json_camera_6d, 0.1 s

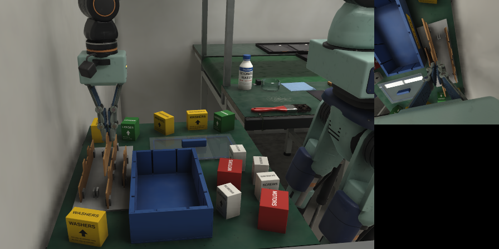R -180 17 813, -1 92 39, -99 3 -11, 2. Camera 1217, 0 -92 -39
{"arm": {"position": [-0.180, 0.017, 0.813], "rotation": [0.115, 0.386, -0.915, -0.993, 0.031, -0.111], "gripper": 0.002}}

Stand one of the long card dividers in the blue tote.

{"arm": {"position": [-0.134, 0.016, 0.783], "rotation": [0.115, 0.387, -0.915, -0.993, 0.039, -0.108], "gripper": 0.000}}
